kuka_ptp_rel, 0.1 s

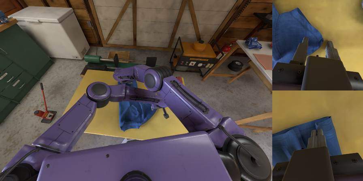R joints 98 -23 21 49 -41 -65 83, 618 -29 27, 31 -35 -88, -12 -94 33, 2. L joints 81 -20 68 74 -77 -84 123, 353 -195 19, 14 0 -99, 0 -100 1, 44. Torso joints 778. Base. Head -8 58. Camera 119 -10 680, 53 -7 -85, -14 -99 0

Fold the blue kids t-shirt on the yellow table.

R: PTP_REL {A1 -0.17, A2 0.00, A3 -0.05, A4 -0.15, A5 -0.04, A6 0.04, A7 -0.04}
R: GRIP(4.6)
L: PTP_REL {A1 -0.65, A2 0.12, A3 0.39, A4 -0.18, A5 -0.51, A6 -0.50, A7 0.02}
SET_torso({t1 0.8})
